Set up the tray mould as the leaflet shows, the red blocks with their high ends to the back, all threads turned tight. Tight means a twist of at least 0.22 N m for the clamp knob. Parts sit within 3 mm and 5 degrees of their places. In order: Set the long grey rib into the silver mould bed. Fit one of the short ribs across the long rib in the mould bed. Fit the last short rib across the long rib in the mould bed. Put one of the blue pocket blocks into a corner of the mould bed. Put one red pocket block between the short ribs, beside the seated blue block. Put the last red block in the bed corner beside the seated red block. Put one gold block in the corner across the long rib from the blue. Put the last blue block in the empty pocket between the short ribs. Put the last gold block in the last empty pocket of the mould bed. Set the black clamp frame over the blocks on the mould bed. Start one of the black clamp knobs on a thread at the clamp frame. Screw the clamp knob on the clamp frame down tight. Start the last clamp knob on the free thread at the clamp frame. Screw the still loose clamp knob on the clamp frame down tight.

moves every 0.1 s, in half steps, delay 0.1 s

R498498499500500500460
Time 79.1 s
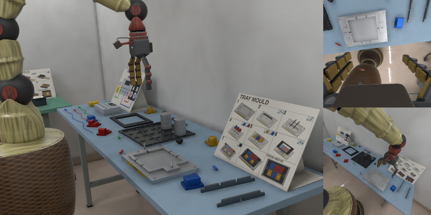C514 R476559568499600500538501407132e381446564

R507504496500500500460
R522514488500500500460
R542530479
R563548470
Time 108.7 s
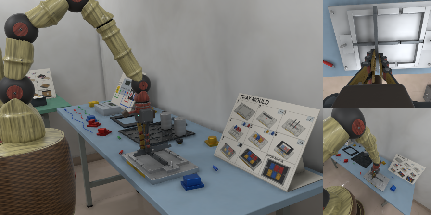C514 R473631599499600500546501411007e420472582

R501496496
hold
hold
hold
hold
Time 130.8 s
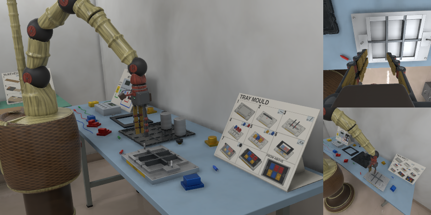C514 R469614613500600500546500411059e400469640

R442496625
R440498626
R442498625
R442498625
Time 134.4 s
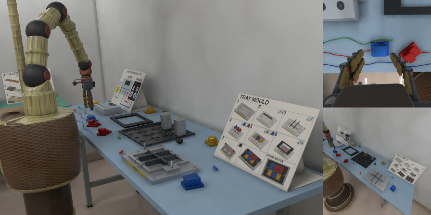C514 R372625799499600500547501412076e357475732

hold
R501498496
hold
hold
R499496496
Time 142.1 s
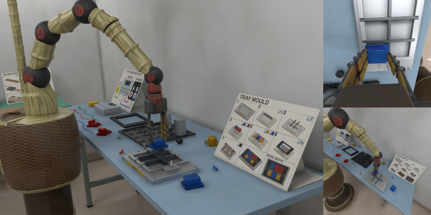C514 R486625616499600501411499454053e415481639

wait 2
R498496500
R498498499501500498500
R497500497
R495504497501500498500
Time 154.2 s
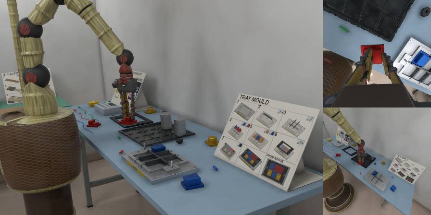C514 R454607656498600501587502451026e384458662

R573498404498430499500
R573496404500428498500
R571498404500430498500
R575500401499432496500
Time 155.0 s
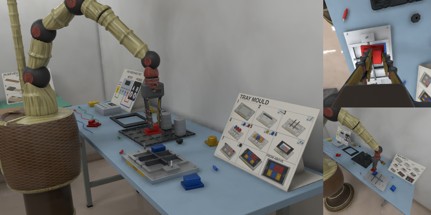C514 R485610616498600501592502539026e407472643

R556546427500490498500
R536554452
R517554475
R502544493
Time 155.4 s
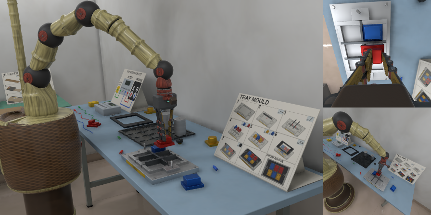C514 R496620602498600502589501546026e418485633

R500528498
R496514501
hold
R498496500
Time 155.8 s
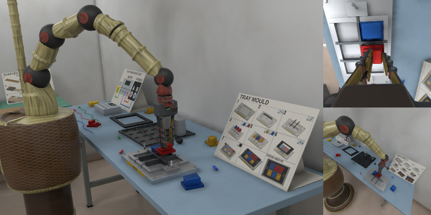C514 R496626602499600501589501546026e421489632

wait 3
R497494503
hold
R497494503
R497494503
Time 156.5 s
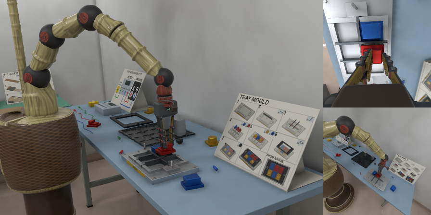C514 R496626602499600501589501546026e421489632

hold
hold
R496494501498500499500
R496496501
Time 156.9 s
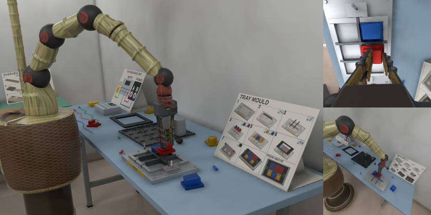C514 R496626602499600501589501546026e421489632

R496500501498500499500
R496504501
R498506500
R499504502
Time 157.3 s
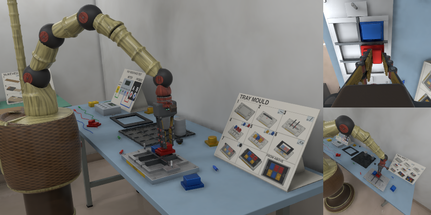C514 R496627602500600499589501546026e421489632

R499504502
R496504501500500498500
R496506501
R496504501
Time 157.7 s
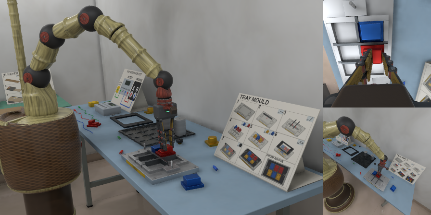C514 R496629602500600499589500546026e422490632

R498504500
R498504500
R499506502
R497506503
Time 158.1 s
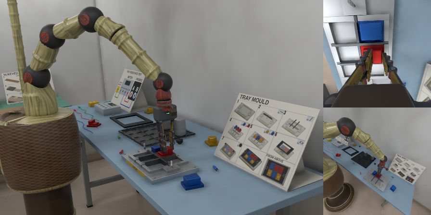C514 R496631602500600499589500546026e422491632

R496506501
R496504501
R496502501
hold
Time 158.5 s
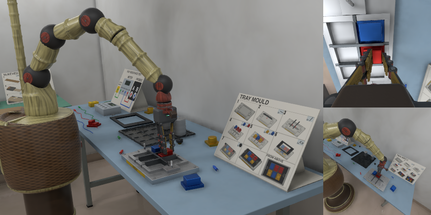C514 R496634602500600499589500546026e423493632

hold
R496500501500500500510
R496500501500500500509
hold
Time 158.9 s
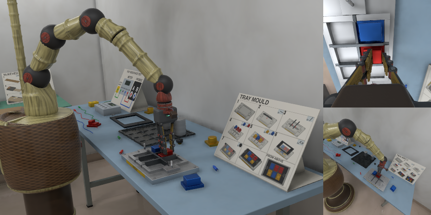C514 R496634602499600499589501546026e423493632

hold
hold
R498496500500500498500
hold
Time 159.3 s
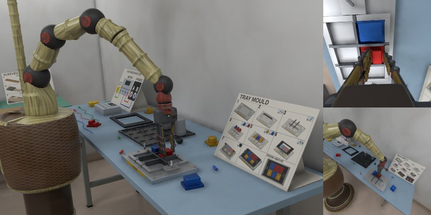C514 R496634602500600499589501546035e423493632

hold
R498478500
R497458503500500500514
R496436507
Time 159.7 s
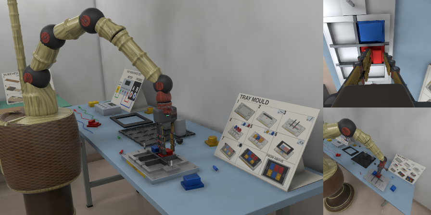C514 R496632602500600499589500546035e423492632

R486430518
R469432543500502500500
R453444569500504500500
R438458591500506500500
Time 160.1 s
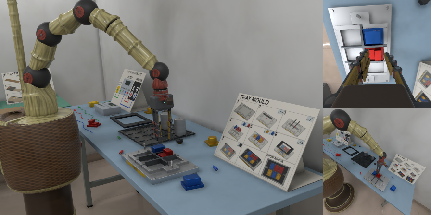C514 R492619608501600499589500545046e417483636

R428472602500508502500
R423484607500510502500
R424490609502514501500
R424494609502516501500
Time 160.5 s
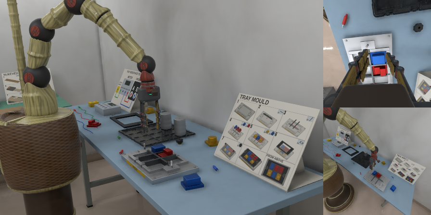C514 R477614629501600498592500539049e406471647

R424496609502518501500
R424498609502518501500
R424496609502520501500
R424496609502520501500
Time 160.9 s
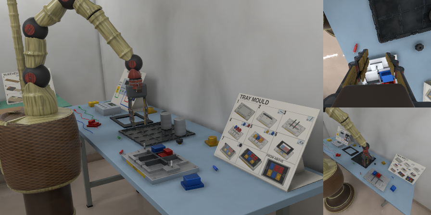C514 R462614651500600499596500527049e395464658

R424496609502518501500
R422498610502518501500
R422498610502518501500
R424496609504518501500
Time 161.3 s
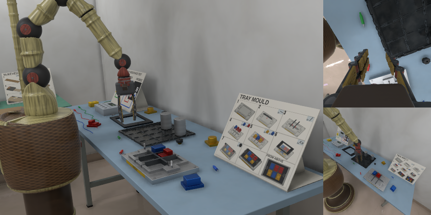C514 R446613673500600498599500514049e385460667

R426496609504518501500
R426498609504520501500
R424498609505520503500
R424496609505518503500
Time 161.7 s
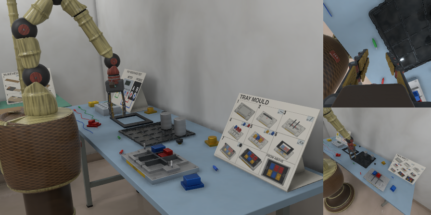C514 R430613696500600498600500500049e376457675

R424496609503518503500
R424496609503518503500
R424496609505518503500
R423496607505518503500
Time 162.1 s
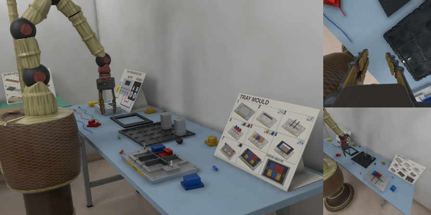C514 R415613718500600498599500487049e369456683

R423496607505520503500
R424496609505518503500
R424498609505516503500
R423504607503514503500
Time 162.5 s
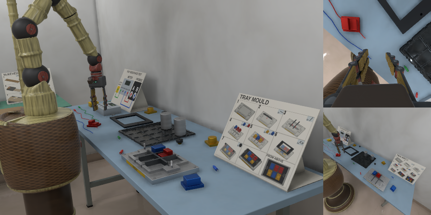C514 R399613740500600499597500474049e364457692

R425508607503512503500
R432516599505510503500
R439526587
R454536563502504501500
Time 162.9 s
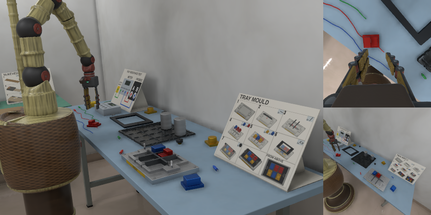C514 R384616761500600499594500466049e360460704

R468540545
R481534525
R492526510
R498514500
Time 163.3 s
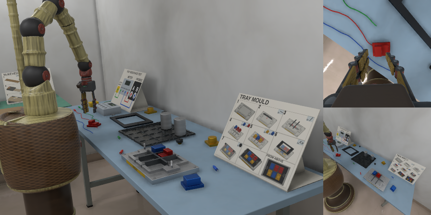C514 R378624770500600499594500465049e360466715

R500504498502500501500
hold
hold
hold
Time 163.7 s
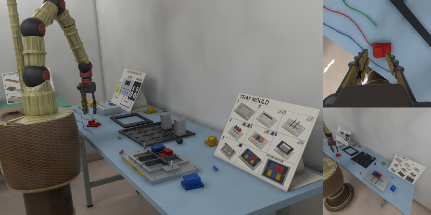C514 R378625770499600500594501465049e360467716

hold
hold
R499496496
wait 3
R501514494
R502532489
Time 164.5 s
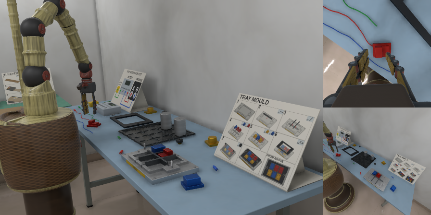C514 R378625770499600500594501465049e360467716

R502548489
R502550493
R501542494
R499526496
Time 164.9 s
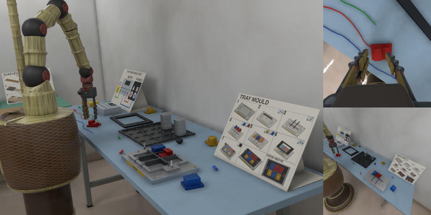C514 R379634768499600500594501465049e363472721

R497510497
hold
hold
R500496498500500500466
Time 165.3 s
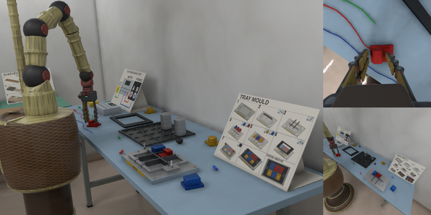C514 R379638768499600500594501465049e364474724

R500498498
hold
hold
hold
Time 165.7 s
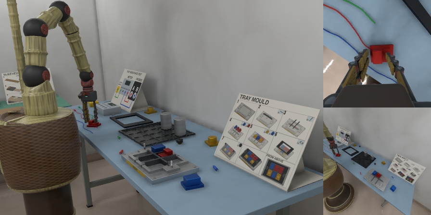C514 R379638768499600500594501465048e364475724

hold
hold
hold
hold
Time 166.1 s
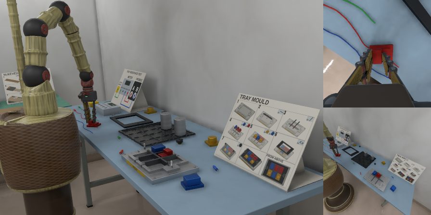C514 R379638768499600500594501465027e364475724

hold
hold
hold
R500476498
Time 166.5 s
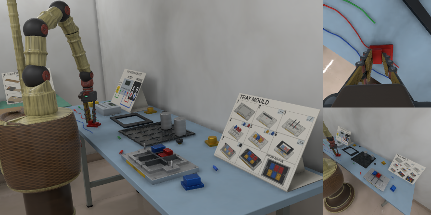C514 R379638768499600500594501465026e364475724

R501452496
R506420490
R511400477500502500500
R527392458500506500500
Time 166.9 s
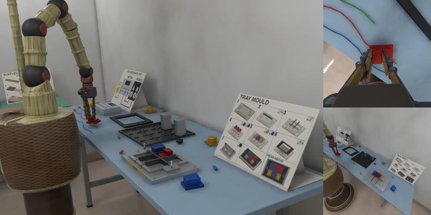C514 R379630767499600500594501465026e362469718

R542400434500514500500
R559422413498522500500
R570444398498528499500
R574468389496536499500
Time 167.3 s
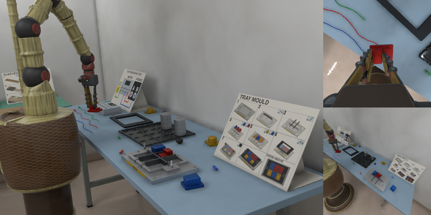C514 R387611756498600502590502457026e360457698

R575482385498544499500
R575492385498548499500
R577496384496550499500
R576498383496550499500
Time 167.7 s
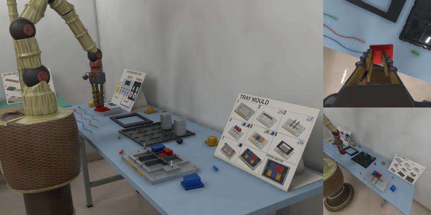C514 R403607734498600502574503433026e361454685

R576498383495550497500
R576498383495552497500
R574498383496552499500
R577498384496552499500
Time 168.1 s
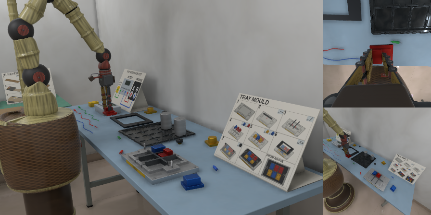C514 R419607710498600502546502411026e366453678

R577498384495550497500
R576498383495550497500
R576498383496552499500
R574498383496552499500
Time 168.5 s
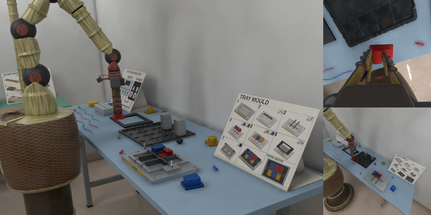C514 R435607687498600502512502401026e373455672

R576498383498550499500
R574496383498550499500
R574496383496552499500
R575498385496552499500
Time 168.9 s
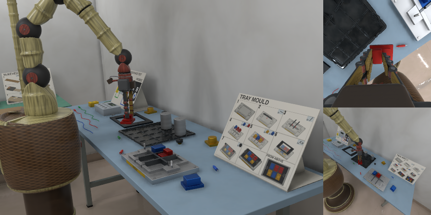C514 R451607664498600502475502403026e384458664

R575498385496552499500
R575498385498550499500
R575498385498550499500
R575496387498550499500
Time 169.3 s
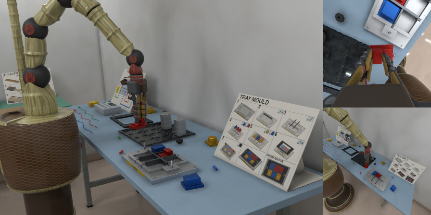C514 R467608641498600502442500418026e395463654

R575496387496548499500
R575498387496542499500
R573502387498534499500
R573508387498526499500
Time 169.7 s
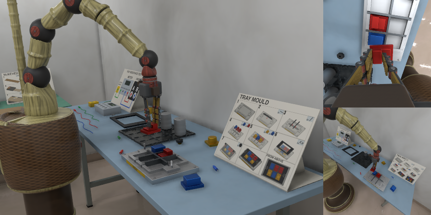C514 R483608618498600501419499442026e407472643

R572516390498518499500
R565530402498510499500
R554542417497506497500
R534554444
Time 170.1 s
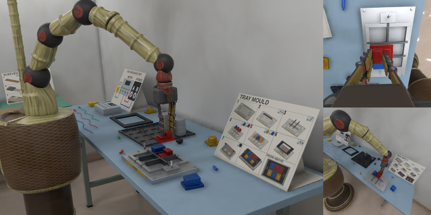C514 R498612595498600502412499453026e418485630

R518554471
R504546491
R500530498
hold
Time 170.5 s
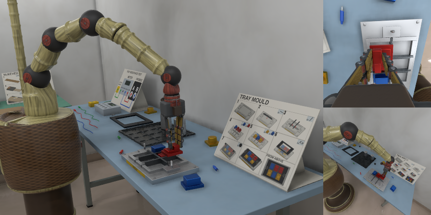C514 R503624587499600501411499454026e424495625

R498500500
hold
hold
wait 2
R497494503
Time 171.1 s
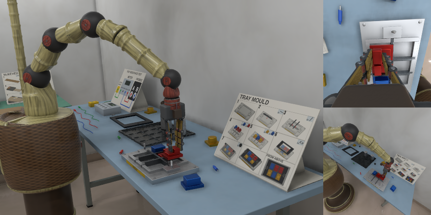C514 R503626587499600501411499454026e425497625

hold
R497494503
R497494503
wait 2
R498496500502500500500
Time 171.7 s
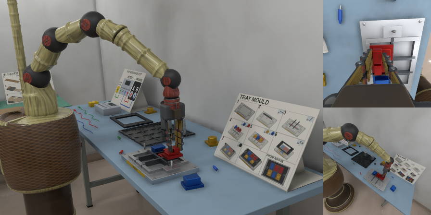C514 R503626588499600500411499454026e425496625

R500498500503500497500
R498502500
R496504501
R496506501
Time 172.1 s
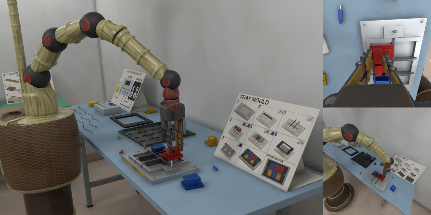C514 R504627588500600502411501455026e425497624

R498504500
R498504500
R498506500
R496506501
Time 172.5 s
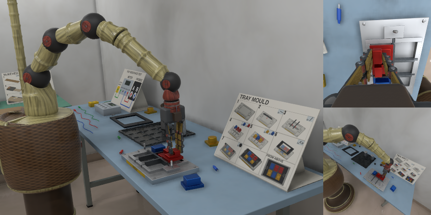C514 R504629588500600502411501454026e425498624

R496504501
R496504501
R497506503
R499506502
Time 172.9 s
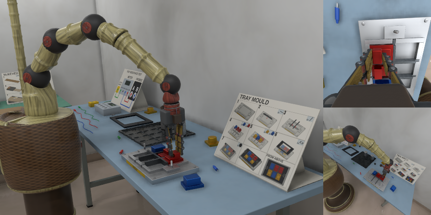C514 R503632588500600502411501454026e426499623

R499506502
R496504501
R496504501
hold
